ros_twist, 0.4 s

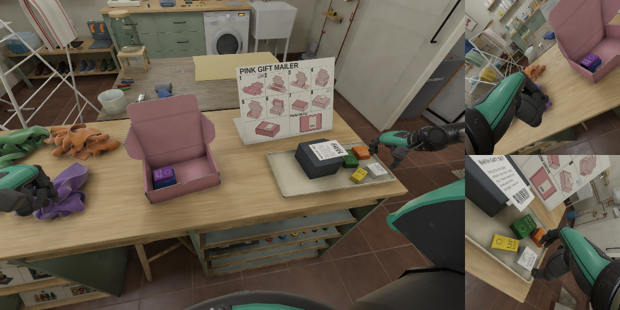R 342 -662 80, -6 -25 -97, 100 -5 -5, 59, tips 14 10 124, 24 84 126, 7 84 126, -10 40 66, -21 39 60. L 421 270 195, 14 -2 -99, -98 15 -14, 0, tips 21 -44 80, 17 -47 124, 6 -44 75, -10 -40 66, -23 -39 60. Base. Head -19 46. Camera 88 -27 574, 64 -22 -73, -32 -95 1

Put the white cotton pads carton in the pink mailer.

right_twist: {linear: {x: -0.006, y: -0.009, z: -0.033}, angular: {x: 0.00, y: 0.00, z: -0.02}}
right_gripper: {position: 0.059}
right_thumb: {thumb_x: 0.000, thumb_y: 0.000, thumb_z: 0.000}
right_index: {index_x: 0.000, index_y: 0.000, index_z: 0.000}
right_middle: {middle_x: 0.000, middle_y: 0.000, middle_z: 0.000}
right_ring: {ring_x: 0.000, ring_y: 0.000, ring_z: 0.000}
right_little: {little_x: 0.000, little_y: 0.000, little_z: 0.000}
left_twist: {linear: {x: 0.000, y: 0.000, z: 0.000}, angular: {x: 0.00, y: 0.00, z: 0.00}}
left_gripper: {position: 0.000}
left_thumb: {thumb_x: 0.000, thumb_y: 0.000, thumb_z: 0.000}
left_index: {index_x: 0.000, index_y: 0.000, index_z: 0.000}
left_middle: {middle_x: 0.000, middle_y: 0.000, middle_z: 0.000}
left_ring: {ring_x: 0.000, ring_y: 0.000, ring_z: 0.000}
left_little: {little_x: 0.000, little_y: 0.000, little_z: 0.000}
cmd_vel: {linear: {x: 0.000, y: 0.000}, angular: {z: 0.000}}
head: {pan: 0.00, tilt: 0.00}
